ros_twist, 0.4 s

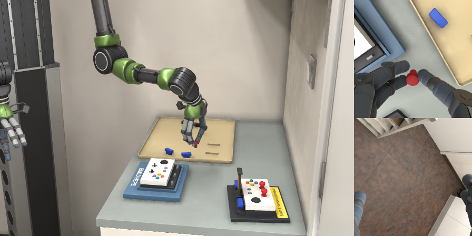R 310 -221 1003, 58 0 -82, 82 0 58, 126, tips 0 -75 146, 12 74 147, -12 74 147. L 479 361 938, 0 -4 -100, -6 100 -4, 10, tips 0 14 146, 12 -13 146, -12 -13 147. Base. Camera 1600 -653 1534, -73 61 -32, 64 77 0

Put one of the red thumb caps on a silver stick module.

right_twist: {linear: {x: -0.001, y: -0.001, z: 0.000}, angular: {x: 0.00, y: 0.00, z: 0.00}}
right_gripper: {position: 0.126}
right_thumb: {thumb_x: 0.000, thumb_y: 0.000, thumb_z: 0.000}
right_index: {index_x: 0.000, index_y: 0.000, index_z: 0.000}
right_middle: {middle_x: 0.000, middle_y: 0.000, middle_z: 0.000}
left_twist: {linear: {x: -0.032, y: -0.234, z: -0.006}, angular: {x: -0.01, y: 0.00, z: -0.44}}
left_gripper: {position: 0.000}
left_thumb: {thumb_x: 0.000, thumb_y: 0.000, thumb_z: 0.000}
left_index: {index_x: 0.000, index_y: 0.000, index_z: 0.000}
left_middle: {middle_x: 0.000, middle_y: 0.000, middle_z: 0.000}
cmd_vel: {linear: {x: 0.000, y: 0.000}, angular: {z: 0.000}}
